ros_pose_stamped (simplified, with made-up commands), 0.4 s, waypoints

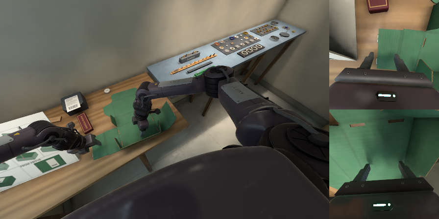R 474 -25 32, 0 26 -97, -100 -1 0, 84. L 468 234 41, 18 -6 -98, 1 -100 7, 60. Base. Camera 120 -27 697, 52 -23 -82, -41 -91 0
right_pose: {position: {x: 0.4744, y: -0.0247, z: 0.0321}, orientation: {x: -0.704, y: 0.698, z: 0.092, w: 0.091}}
right_gripper: {position: 0.0837}
left_pose: {position: {x: 0.4685, y: 0.2339, z: 0.0406}, orientation: {x: 0.996, y: 0.008, z: 0.088, w: 0.032}}
left_gripper: {position: 0.0595}
base: {forward: 0.0000, left: 0.0000, turn_left: 0.000}

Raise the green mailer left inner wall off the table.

right_pose: {position: {x: 0.4751, y: -0.0256, z: 0.0308}, orientation: {x: -0.704, y: 0.698, z: 0.093, w: 0.092}}
left_pose: {position: {x: 0.4698, y: 0.2331, z: 0.0379}, orientation: {x: 0.996, y: 0.008, z: 0.087, w: 0.031}}
base: {forward: 0.0001, left: 0.0000, turn_left: 0.000}
